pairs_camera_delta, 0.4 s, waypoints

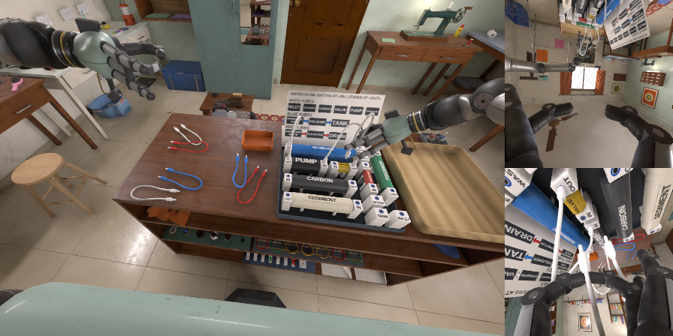R 360 -98 642, -62 19 76, -52 62 -59, 0, tips 0 -12 129, 23 78 145, 0 5 131, -23 77 145. L -189 -226 393, 98 1 21, -13 -76 64, 42, tips 0 31 129, 23 -102 129, 0 -29 131, -23 -102 129. Base. Head 6 50. Camera 1475, 0 -63 -77

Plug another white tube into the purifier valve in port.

R: position x=-14 y=+27 z=+40 rotation rx=-0.1 ry=-0.3 rz=+0.3 thumb thumb_x=+0 thumb_y=+7 thumb_z=-3 middle middle_x=+0 middle_y=-9 middle_z=-5 ring ring_x=+0 ring_y=+0 ring_z=+0 | L: position x=+0 y=+0 z=+0 rotation rx=+0.0 ry=+0.1 rz=+0.0 grip=+1 thumb thumb_x=+0 thumb_y=+0 thumb_z=+1 index index_x=+0 index_y=+0 index_z=+0 middle middle_x=+0 middle_y=-1 middle_z=-1 ring ring_x=+0 ring_y=+1 ring_z=+0 | base forward=+0 left=+0 turn_left=+0.0
